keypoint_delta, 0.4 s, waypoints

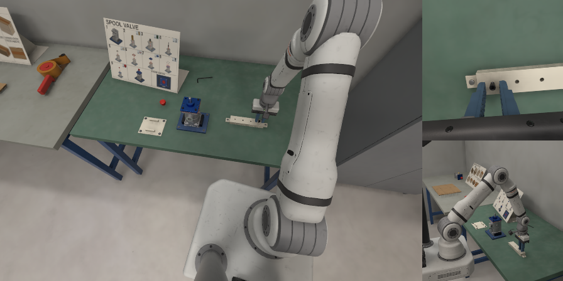R 241 727 507, 0 100 -1, -99 0 17, 20. Camera 767, 0 88 47, 100 0 0

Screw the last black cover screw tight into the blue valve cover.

R499500500481500503521500496
